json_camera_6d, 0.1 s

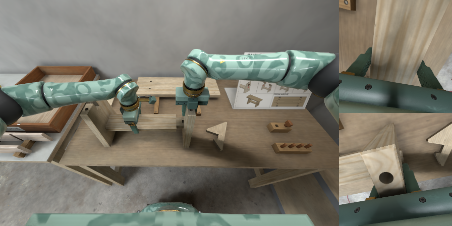R 78 -1 512, 1 60 80, 100 1 -2, 28. L -147 45 577, 1 61 79, -2 79 -61, 80. Base. Head 0 52. Camera 1329, 0 -61 -79
{"right": {"position": [0.078, -0.001, 0.512], "rotation": [0.020, -0.797, 0.603, 1.000, 0.011, -0.019], "gripper": 0.028}, "left": {"position": [-0.147, 0.045, 0.577], "rotation": [1.000, 0.006, -0.020, -0.017, 0.791, -0.612], "gripper": 0.080}, "base": [0.000, 0.000, 0.000], "head": [0.002, 0.908]}

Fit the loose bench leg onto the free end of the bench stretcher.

{"right": {"position": [0.060, -0.002, 0.510], "rotation": [0.020, -0.796, 0.605, 1.000, 0.013, -0.015], "gripper": 0.018}, "left": {"position": [-0.147, 0.044, 0.576], "rotation": [1.000, 0.004, -0.015, -0.012, 0.791, -0.611], "gripper": 0.070}, "base": [0.000, 0.000, 0.000], "head": [0.003, 0.908]}
